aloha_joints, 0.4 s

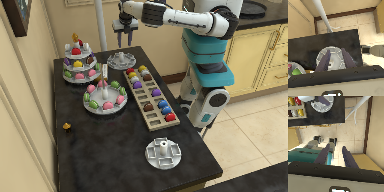R joints 134 52 -88 134 -45 97 -95, 240 -179 249, 0 0 -100, 0 -100 0, 50. L joints 104 8 -106 88 -74 58 -2, 463 -97 83, 8 -33 -94, -98 -21 -1, 44. Torso joints 390. Base. Camera 472 1120 707, -7 -76 -64, -99 10 -1
[1.822, 0.147, -1.843, 1.529, -1.299, 1.010, -0.041, 0.34, 2.334, 0.910, -1.539, 2.331, -0.790, 1.688, -1.663, 0.39, 0.390, 0.000, 0.000, 0.000]

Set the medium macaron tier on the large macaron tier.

[1.827, 0.249, -1.833, 1.558, -1.282, 1.039, -0.117, 0.34, 2.334, 0.911, -1.539, 2.331, -0.790, 1.688, -1.663, 0.39, 0.390, 0.000, 0.000, 0.000]
